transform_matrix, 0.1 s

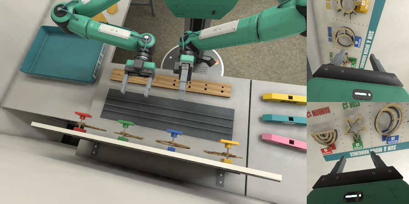R 620 -176 265, 100 0 1, 0 100 0, 80. L 595 -4 266, 100 0 -1, 1 0 100, 80. Base. Camera 822 23 837, -29 -20 -94, -21 97 -14
right matrix: 0.007 -0.004 1.000 0.620 -0.002 1.000 0.004 -0.176 -1.000 -0.002 0.007 0.265; gripper: 0.080
left matrix: -0.005 0.005 1.000 0.595 1.000 0.000 0.005 -0.004 0.000 1.000 -0.005 0.266; gripper: 0.080
base: 0.000 0.000 0.000

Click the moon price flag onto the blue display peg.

right matrix: 0.008 -0.003 1.000 0.620 -0.003 1.000 0.003 -0.176 -1.000 -0.003 0.008 0.265
left matrix: -0.008 0.003 1.000 0.590 1.000 0.002 0.008 -0.004 -0.002 1.000 -0.003 0.266
